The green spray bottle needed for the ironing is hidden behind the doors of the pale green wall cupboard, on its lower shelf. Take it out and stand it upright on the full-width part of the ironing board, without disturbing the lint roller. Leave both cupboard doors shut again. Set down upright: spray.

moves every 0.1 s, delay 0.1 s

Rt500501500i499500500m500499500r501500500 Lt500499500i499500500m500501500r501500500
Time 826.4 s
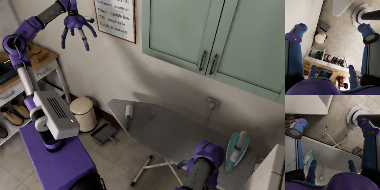C546 R553744351500600500441500581196t500390679i609500679m500609679r391500679 L393693565500600500559500419195t500610679i610500679m500390679r390500679

R500500501501498499500t500512500i488500500m500488500r512500500 L505501497499499498500t500488500i488500500m500512500r512500500
R501499501501495498500 L512502491496498495500i488500500m500512500r512500500
R502498502502493497500t500510499i489500499m500489499r511500499 L520503485494497491500t500490500i489500500m500511500r511500500
R503498503503491496500t500506499i490500499m500490499r510500499 L527504482492496489500t500494500i489500500m500511500r511500500
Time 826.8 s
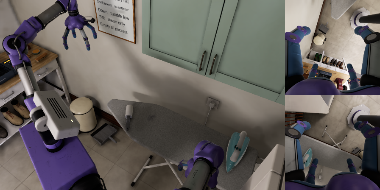C546 R554744352503600502436500577174t500403679i597500679m500597679r403500679 L398694561507600495561492421175t500597679i597500679m500403679r403500679

R503498504503490495500t500505500i489500500m500489500r511500500 L532504478490496487500t500495500i489500500m500511500r511500500
R503498505503489494500t500505500i488500500m500488500r512500500 L535504475488496486500t500495500i489500500m500511500r511500500
R503497506504488494500t500507500i494500500m500494500r506500500 L535503475487496485500t500493500i489500500m500511500r511500500
R503496506504487494500t500508500i495500500m500495500r505500500 L535502475486495485500t500492500i489500500m500511500r511500500
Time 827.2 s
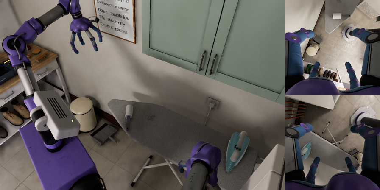C546 R555743355511599509423503563152t500412679i584500679m500584679r416500679 L415695550529593479562465430151t500589679i582500679m500418679r418500679

R503496506504487494500t500509500i496500500m500496500r504500500 L535500475486495485500t500492500i489500500m500511500r511500500
R503496507504487493500t500499500i494500500m500494500r506500500 L534500476486495486500t500491500i489500500m500511500r511500500
R504496508504487493500t500508501i481500500m500481500r519500500 L533499476485496486500t500491500i488500500m500512500r512500500
R504497508504487493500t500503500i499500500m500499500r501500500 L533497476485496486500t500491500i488500500m500512500r512500500
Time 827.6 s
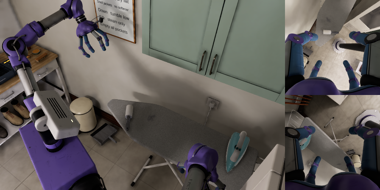C546 R557741357517597516413507549140t500416679i575500679m500575679r425500679 L428695540545582465558443442129t500579679i570500679m500430679r430500679

R503497509504487493500t500506500i497500500m500497500r503500500 L533497478485495486500t500491500i488500500m500512500r512500500
R503496509504488493500t500500499i509500500m500509500r491500500 L532496478485495487500t500490500i488500500m500512500r512500500
R503496509503488492500 L531495479484495487500t500489500i488500500m500512500r512500500
R503496510503487492500t500499500 L530495480484495487500t500488500i487500500m500513500r513500500
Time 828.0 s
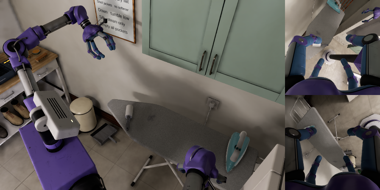C546 R559739362524594525406516530138t500421678i579500679m500579679r421500679 L444692529563561451548421463098t500564679i553500679m500447679r447500679

R503495511503487492500 L528494480484495488500t500488500i487500500m500513500r513500500
R504495511503488492500 L528494480484495488500t500487500i487500500m500513500r513500500
R503496511503488492500 L527494482483495489500t500487500i487500500m500513500r513500500
R503496511504487492500 L526494482483495489500t500487500i488500500m500512500r512500500
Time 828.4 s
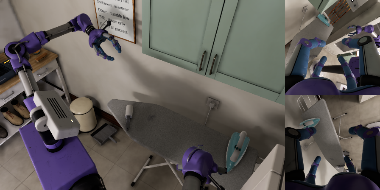C546 R560737366529590533404525515140t500420679i580500679m500580679r420500679 L455689522573541445538409483070t500550679i540500679m500460679r460500679

R504496511504487492500 L526494482483495490500t500487499i494500499m500506499r506500499
R504496512503488492500 L524494484483495490500t500487499i496500499m500504499r504500499
R503495512503488492500 L522496486483494491500t500497499i493500498m500507498r507500498
R503495512503488491500 L521496486482494491500t500492496i482500493m500518493r518500493
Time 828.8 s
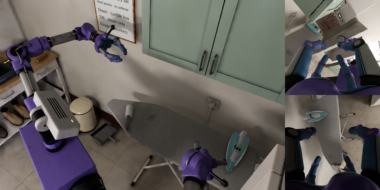C546 R561735372532585543407536499140t500420679i580500679m500580679r420500679 L465686515581517444526404508047t500535678i532500678m500468678r468500678

R504496512503489491500 L521496485482494492500t500497499i496500498m500504498r504500498
R504496514503489491500 L520498487482493493500t500489497i490500495m500510495r510500495
R503496514503488491500 L518500488482493494500t500501502i510500504m500490504r490500504
R503496513503488490500 L518501488482493494500t500502501i503500502m500497502r497500502
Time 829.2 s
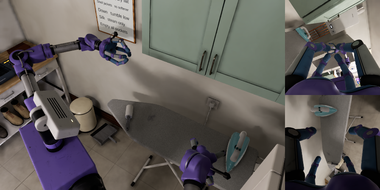C546 R563733378535577553415550483140t500420679i580500679m500580679r420500679 L475684508587492451513409538035t500529677i525500676m500475676r475500676

R504496513503489490500 L517504490481493495500t500504503i510500504m500490504r490500504
R503496514503489490500 L516506491481493497500
R503497514503489490500 L515508492481494498500
R503498514503489490500 L514510492482494499500i502500501m500498501r498500501
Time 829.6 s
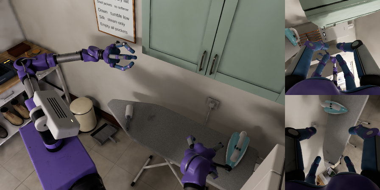C546 R564731383536571561426561473140t500420679i580500679m500580679r420500679 L481685505590478461506420560043t500532679i531500678m500469678r469500678

R503498514503490490500 L514515494482493501500
R502498515503490490500 L513519494482492502500
R503498514503490489500 L514520493483491502500
R503498514503490489500 L513518494483491501500
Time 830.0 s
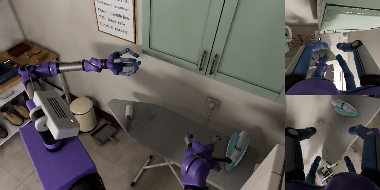C546 R566730389536562569441573465140t500420679i580500679m500580679r420500679 L486693503593471478499439579044t500532679i532500679m500468679r468500679

R502497514504491489500 L511513496483491500500
R503497513504491490500 L510507496484491499500
R502496513503491489500 L509503496484491499500
R501494513503492489500 L506501498484492498500
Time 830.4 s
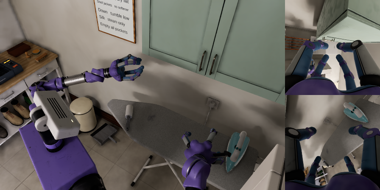C546 R566729395536553577459583462140t500420679i580500679m500580679r420500679 L491696502594467498488460591044t500532679i532500679m500468679r468500679

R501492513503492489500 L503498499484492498500
R501490513503492489500 L502495498483492499500
R501487513503493488500 L503493498482493499500
R499483515503492487500 L504492499481495500500
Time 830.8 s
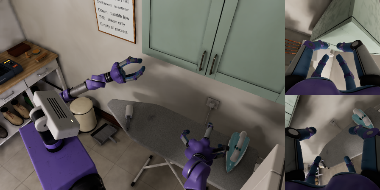C546 R566724400535544583477590462140t500420679i580500679m500580679r420500679 L492695502593467517477484596044t500532679i532500679m500468679r468500679

R498480513503492487500 L505492499481497500500
R497478511503493487500 L507490497481499501500
R497476510503494486500 L511488496481500502500
R497474510503494486500 L515487495482502503500
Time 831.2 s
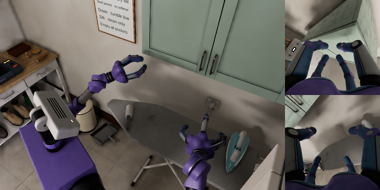C546 R565715405533534588500593464140t500420679i580500679m500580679r420500679 L495691502592474528475511596044t500532679i532500679m500468679r468500679

R497473509504493487500 L518486492482504504500
R496471510504493487500 L523486491483505506500
R496470510503494487500 L528485490483506507500
R495470509503494486500 L533484489484507508500
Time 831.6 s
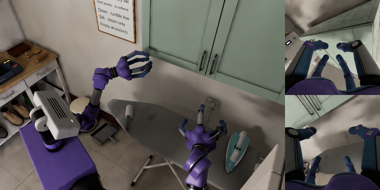C546 R564702409530524592522593469140t500420679i580500679m500580679r420500679 L505685498596487526480534592044t500532679i532500679m500468679r468500679

R494469508504494486500 L536482487485507510500
R494468508504495486500 L540481484485507512500
R494468508503495487500 L542482483486506513500
R493468508503495487500 L544482482487505513500
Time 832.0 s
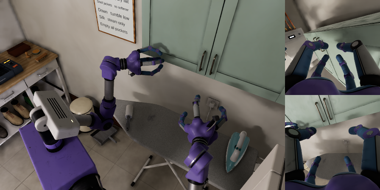C546 R560687413525513596545586477140t500420679i580500679m500580679r420500679 L524677490598510515482553583044t500532679i532500679m500468679r468500679

R493468507504495486500 L544482480488505514500
R493469507504495487500 L544483477489504516500
R493471507503495488500 L541485477490503516500
R493475505502496490500 L536487477491502514500
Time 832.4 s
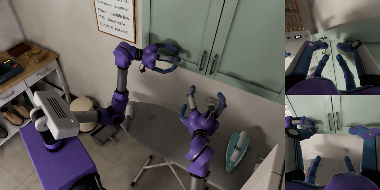C546 R557674416520504598562577484140t500420679i580500679m500580679r420500679 L542671480594533506474561575044t500532679i532500679m500468679r468500679

R494478505502497491500 L529489481492501512500
R495482504502498492500 L522492485494501510500
R496487503502498494500 L515496490496500507500
R498493501 L508499496
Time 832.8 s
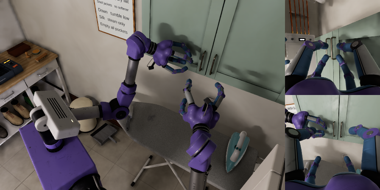C546 R555667418517501599569571488140t500420679i580500679m500580679r420500679 L550668474589545502467562571044t500532679i532500679m500468679r468500679

R500498500 L502500500500500501500
L500501502500500500500
L500500501
R500500500 L502500500
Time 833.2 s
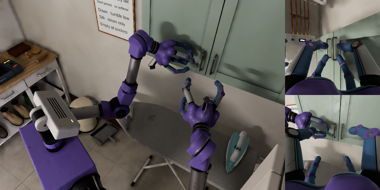C546 R555666418517500599570571488140t500420679i580500679m500580679r420500679 L551668474589545502467562571044t500532679i532500679m500468679r468500679

L506501500500500501500
L511502501
L516503500499501501500
L519504500
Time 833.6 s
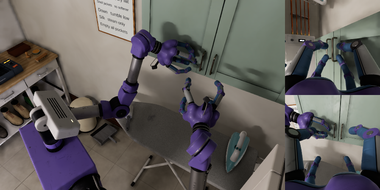C546 R555666418517500599570571488140t500420679i580500679m500580679r420500679 L555669474588547501466562570044t500532679i532500679m500468679r468500679

L520505500
L520505498
L518505496
L514505495
